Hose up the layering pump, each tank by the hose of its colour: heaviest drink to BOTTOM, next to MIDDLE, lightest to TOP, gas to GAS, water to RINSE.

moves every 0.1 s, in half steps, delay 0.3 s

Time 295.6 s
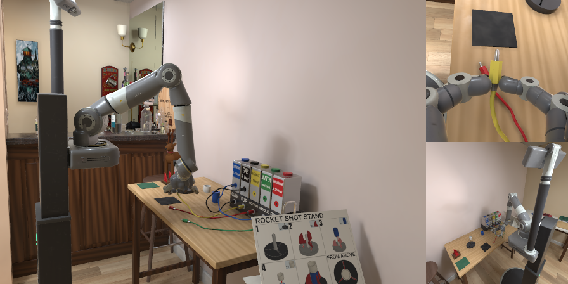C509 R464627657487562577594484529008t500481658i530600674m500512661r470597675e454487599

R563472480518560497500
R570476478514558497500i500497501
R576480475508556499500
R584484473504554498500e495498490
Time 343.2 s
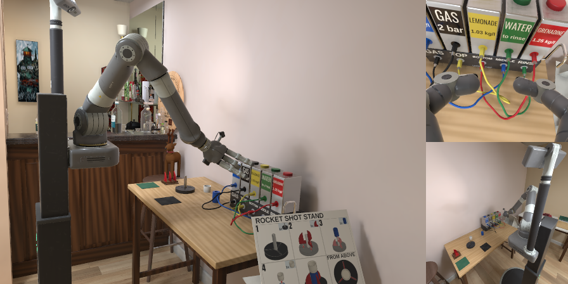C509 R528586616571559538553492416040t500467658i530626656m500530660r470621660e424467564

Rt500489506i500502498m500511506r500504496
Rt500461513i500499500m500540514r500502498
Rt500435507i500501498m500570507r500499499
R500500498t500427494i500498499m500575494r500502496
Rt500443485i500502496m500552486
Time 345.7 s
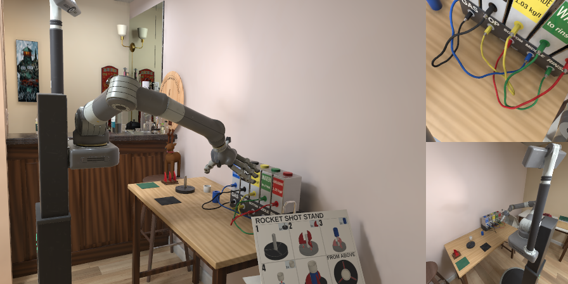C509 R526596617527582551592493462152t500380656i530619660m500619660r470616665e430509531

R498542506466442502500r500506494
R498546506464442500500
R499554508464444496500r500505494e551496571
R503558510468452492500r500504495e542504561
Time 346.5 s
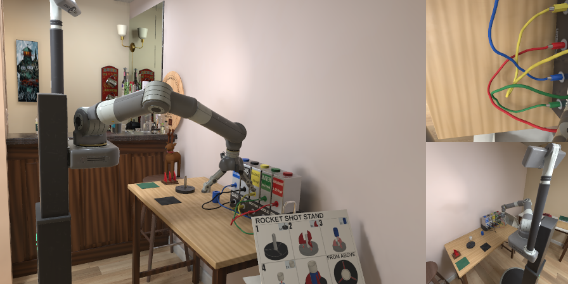C509 R525617619497599515590497544152t500380656i530619660m500619660r470616664e453511558

Rr500506494
R500500500r500506494
Rr500506494
hold
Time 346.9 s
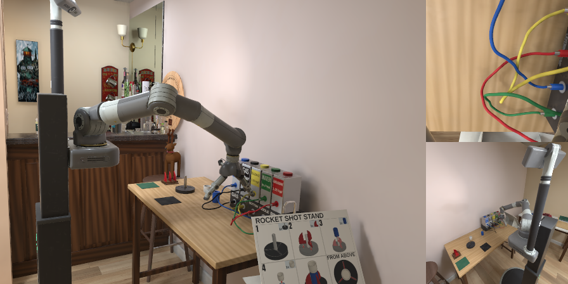C509 R525621619497599510587497550152t500380656i530619660m500619660r470616665e454511560

Rr500505494
Rr500504495
Rr500506494
Rr500504495
Rr500506494
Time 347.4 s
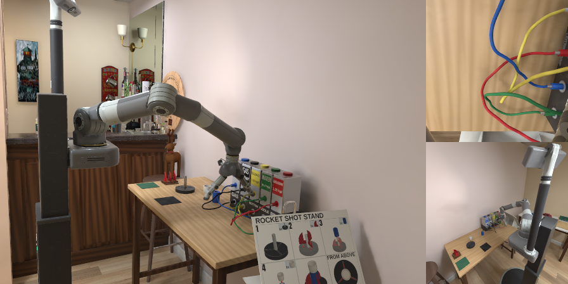C509 R525621619498599510587497550152t500380656i530619660m500619660r470616664e454511560

Rr500506494
Rr500506494
Rr500504495
Rr500505494
Rr500504495
Rr500506494
Rr500506494
Rr500506494
Rr500504495
Rr500505494
Rr500504495
Rr500506494
Rr500506494
Rr500506494
hold
Rr500504495
Rr500505494
Rr500504495
Rr500506494
R500506502r500504495
R502518506500500498500r500506494
R501524508r500506494
R502522506r500506494
R506516504
R510508505r500505494
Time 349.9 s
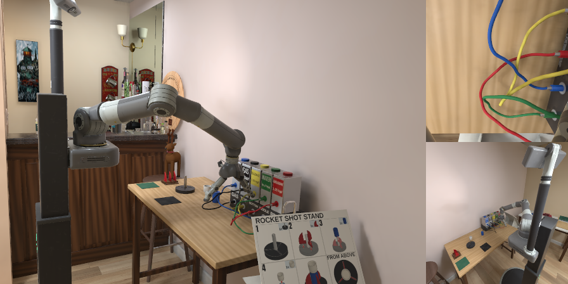C509 R526624621498599510587496550152t500380656i530619660m500619660r470616664e455513560

R510502507r500504495
R510500507r500505494
R510500505r500504495
R510502507r500506494
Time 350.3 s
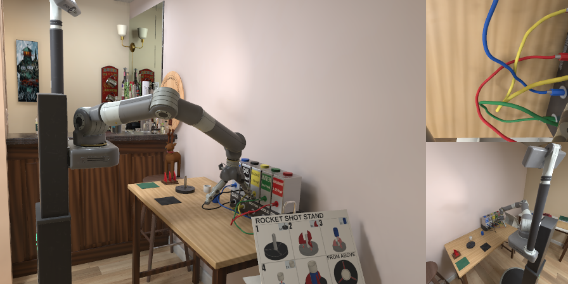C509 R527627621498599510587496550152t500380656i530619660m500619660r470616664e456515562

R508502507m500502497r500506494
Ri500504497m500504496r500506494
hold
Ri500506495m500506495r500504495
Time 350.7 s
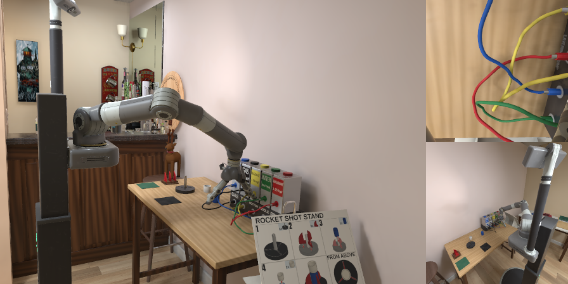C509 R528627622499599511587495550152t500380656i530615663m500615663r470616664e457515563

Rm500507495r500505494
Ri500507495m500508495r500504495
Ri500507494m500508494r500506494
R506500506i500507494m500508494r500506494
Ri500507494m500508494r500506494
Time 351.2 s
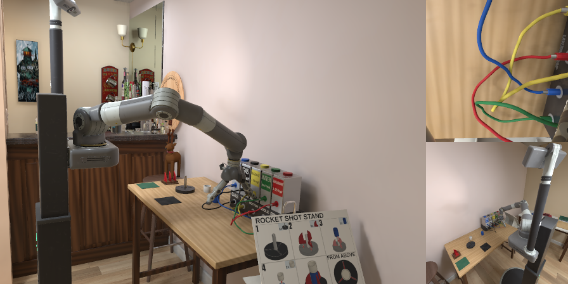C509 R528627622499599511587496550152t500380656i530616662m500615662r470616665e457515563

Ri500508494m500509493
Ri500509493r500504495
Ri500509493m500510492r500505494
Ri500509493m500510492r500504495
Ri500510493m500510492r500506494
Rm500509493r500504495
R502502500i500507494r500506494
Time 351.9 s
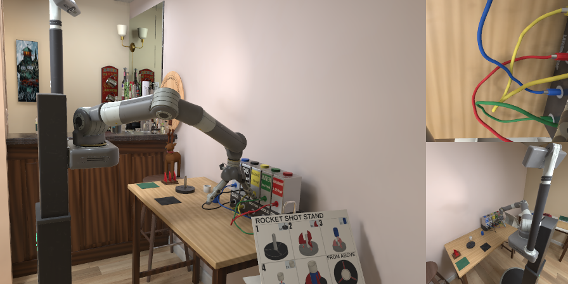C509 R528627622499599511587496550152t500380656i530616661m500617661r470616664e457515563

Rr500506494
Ri500502498m500504496r500506494
R498500500i500502498m500502497
Ri500501498m500502498r500505494
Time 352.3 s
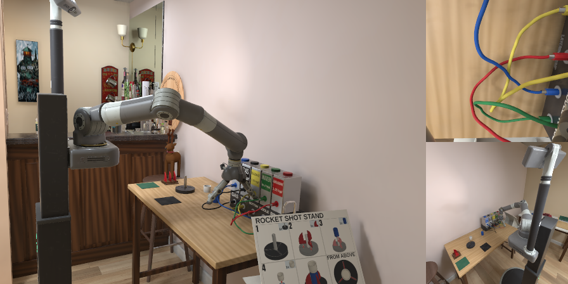C509 R529627623499599511587496550152t500380656i530622658m500623657r470616664e457516563

Ri500500499m500502498r500504495
Ri500500499m500502497r500505494
Rm500501498r500504495
Ri500502498m500501498r500506494
Ri500502498r500506494
R498502500m500503497r500506494
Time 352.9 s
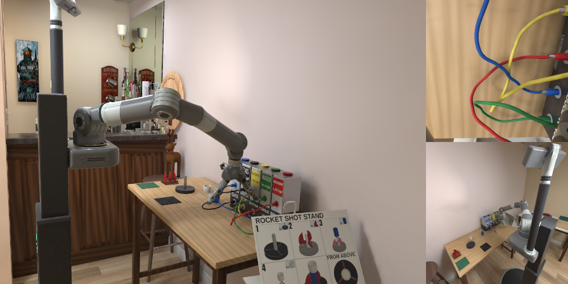C509 R529626623499599511587496550152t500380656i530619659m500619659r470616665e457515563

R502502502
R504500502i500501498r500504495
R504500502r500505494
Rr500504495
R500502502r500506494
R500502502i500504496r500504495
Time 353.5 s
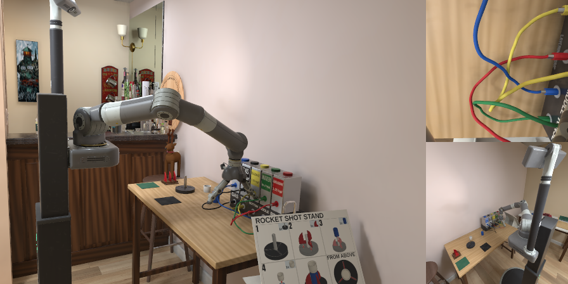C509 R530626623499599511587495550152t500380656i530618660m500618660r470616664e458516564

Ri500505496m500505496r500506494
Rr500506494
Ri500506496m500506496r500506494
Ri500505496
Ri500505496m500505496r500505494
Rr500504495
Rm500501498r500506494
Rm500501498r500504495
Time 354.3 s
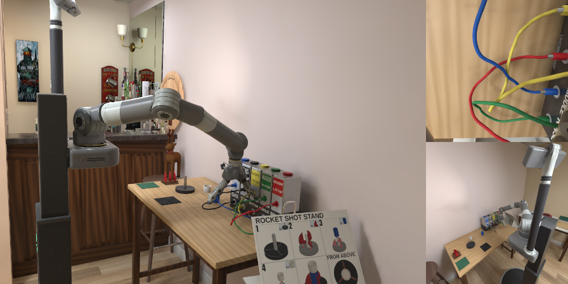C509 R530626623499599511587496550152t500380656i530619660m500621658r470616664e458516564

Rr500506494
Ri500503497m500502498r500506494
Rr500506494
Rr500504495
Rr500505494
Rr500504495
Rr500506494
Rr500506494
Rr500506494
Rr500504495
Rr500505494
Rr500504495
Rm500502498r500506494
Rr500506494
R500500500r500506494
R500494498r500505494
R498488498i500504497r500504495
R498482496m500502498r500505494e496494496
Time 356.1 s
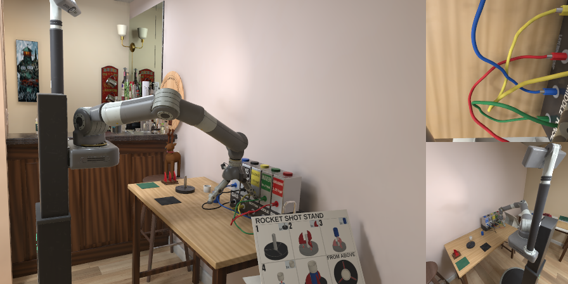C509 R530626623499599511587495550152t500380656i530619660m500619660r470616664e458516564

R492476495i500502498m500501499r500504495e493490490
R474478496502500502500i500499500r500506494
R452484499506500504500m500501499r500506494
R424496505514500507500m500501500r500506494
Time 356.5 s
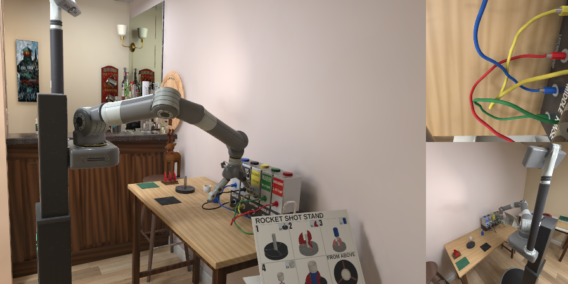C509 R529623623498599510587496550152t500380656i530620659m500618660r470616665e457514563

R409514512517500509500i500502499
R424548523517498511500i500502499r500504495e485536459
R454576537515498509500r500505494e507566480
R493590546508500507500r500504495e529576514
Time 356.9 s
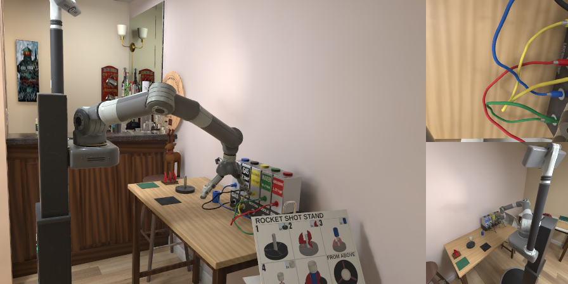C509 R519621623496599515587496550152t500380656i530617661m500618660r470616664e452511556

R525584548r500506494
R531568544r500504495
R526548530r500506494
R513524513r500506494
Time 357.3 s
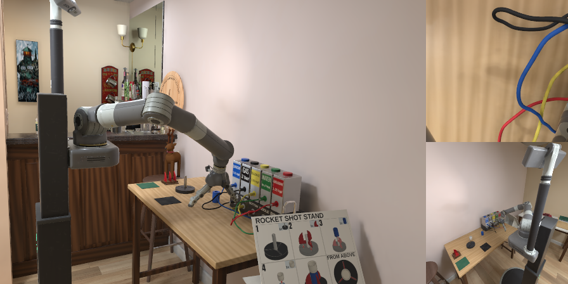C509 R509635630490596525587496550152t500380656i530619660m500619660r470616665e453522552

R506506502r500506494
R502498500502500498500
Rr500505494
Rr500504495
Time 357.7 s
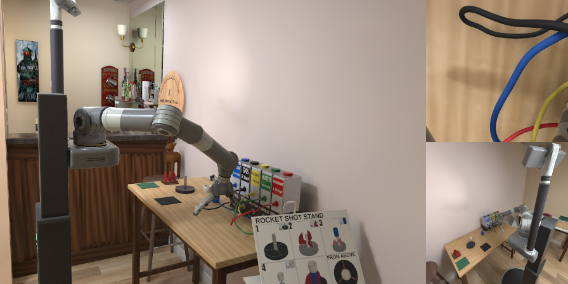C509 R514646637489596525587497550152t500380656i530619660m500619660r470616664e459531561

Rr500505494
R500502502r500504495
R502510506r500506494
R503518508r500506494
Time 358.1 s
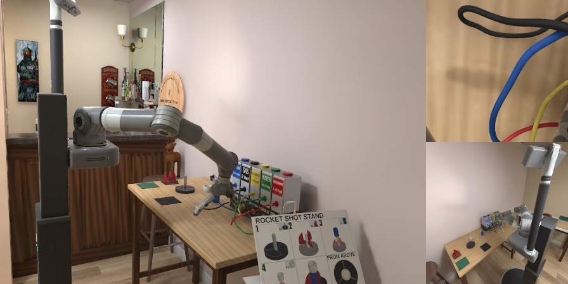C509 R514646637489596526587496550152t500380656i530619660m500619660r470616664e459531560

R503520510r500506494
R503516508
R506510506r500504495
R508506507r500505494
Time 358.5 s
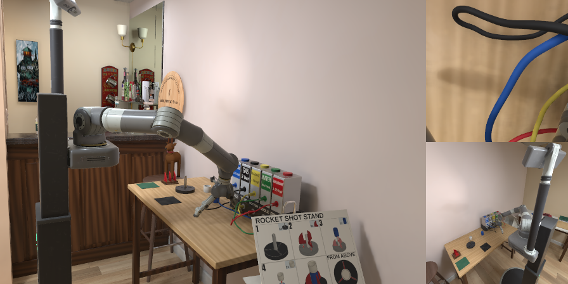C509 R515649639489596526587496550152t500380656i530619660m500619660r470616664e460533562

R510502507m500500499r500504495
R511502511r500506494
R511502511r500506494
R509500509m500504497r500506494e505510510
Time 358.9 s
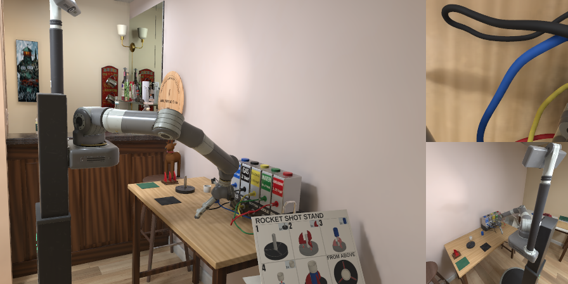C509 R516651640490596526587495549152t500380656i530619660m500616662r470616665e460535563

Rr500505494
Rm500508494r500504495
R506500506498498502500m500509493r500505494
Ri500502498m500510493r500504495
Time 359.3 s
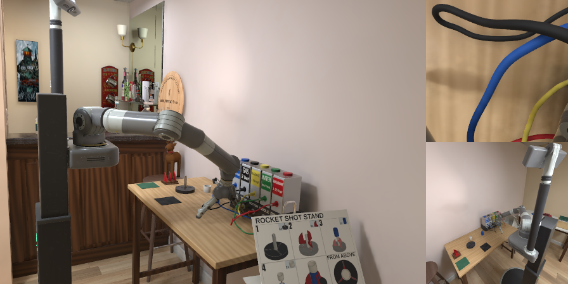C509 R517651641490596526587496549152t500380656i530617661m500613664r470616664e461536564

Ri500503498m500511492r500506494
Ri500503497m500513491r500506494
Ri500503497m500513490r500506494
Ri500503497m500514489
R506500506i500504497m500515488r500504495
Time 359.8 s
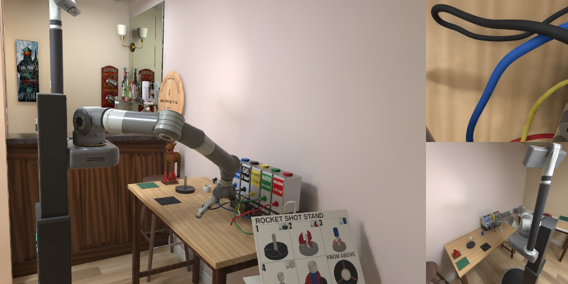C509 R517651641490596526587496549152t500380656i530617661m500613664r470616665e461536564

Rr500505494
Rm500517487r500504495
R506500506i500504497m500517486r500506494
Ri500504497m500517485r500504495
Rm500517485r500506494
Rm500518484r500506494
Rr500506494
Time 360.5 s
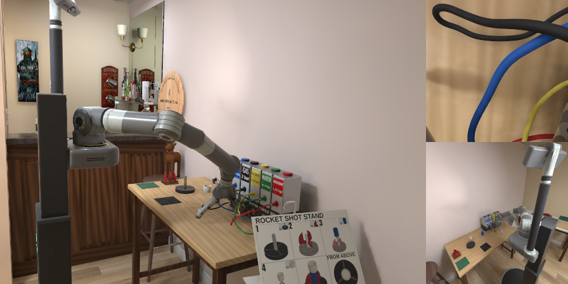C509 R517651640490596526587496549152t500380656i530618660m500615663r470616665e461536564

Rm500518484
Rm500518484r500505494
R508498507m500519484r500504495
Rm500519483r500505494
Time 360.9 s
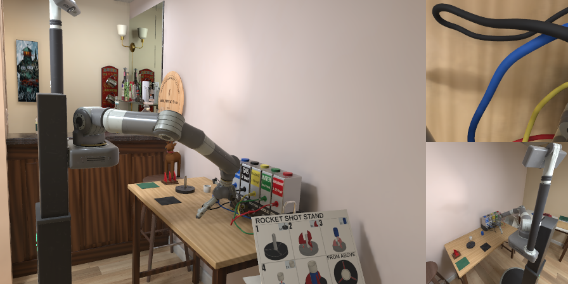C509 R517651640490596526587496549152t500380656i530620659m500616661r470616664e461536564

Rr500504495
Ri500501499m500517481r500506494
Rm500514485r500506494
Rm500518479r500506494
Ri500500499m500514483
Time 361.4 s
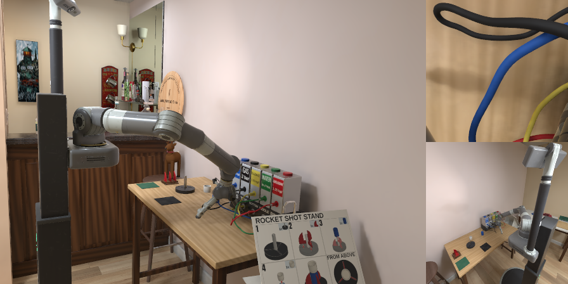C509 R517651640490596526587496549152t500380656i530620659m500618663r470616665e461536564

Rm500519476r500504495
Rm500514481r500505494
Ri500503498m500516478r500505494
Rm500504488r500501498
Ri500505497m500501491r500499500
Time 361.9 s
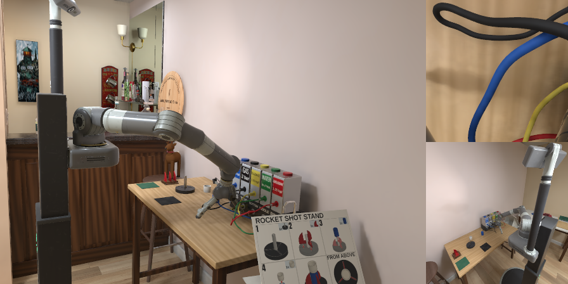C509 R518651641490596526587496549152t500380656i530615662m500628654r470618662e461536565

Rm500500492
Ri500500499m500500492
R500500498i500499501m500500492
R502500498i500499501m500500492
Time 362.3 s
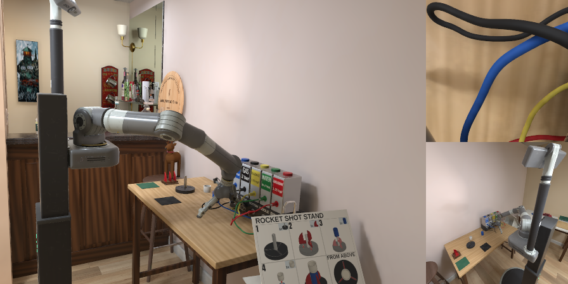C509 R518651641489596525587497550152t500380656i530621659m500631650r470619660e462536566

R502502498m500500492
R502502498m500496498
R502500498m500495498
R502500498m500496497
Rm500499493
